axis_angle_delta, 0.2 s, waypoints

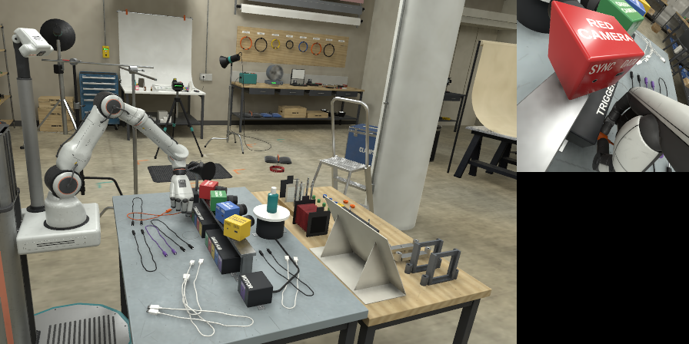R 578 85 27, 4 19 -98, -5 -98 -19, 0, tips 23 53 154, 26 80 156, 9 64 89, -14 61 80, -31 60 72. Base. Camera 190 -1634 836, 38 87 -31, 92 -38 8

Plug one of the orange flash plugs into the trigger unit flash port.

position: -0.1 0.0 0.0; rotation: -0.32 -0.80 0.51 0.1; gripper: 0.0; thumb: 0.0 -0.2 0.0; index: 0.0 0.1 0.0; middle: 0.0 0.0 0.0; ring: 0.0 0.0 0.0; little: 0.1 0.0 0.0
base: 0.0 0.0 0.0
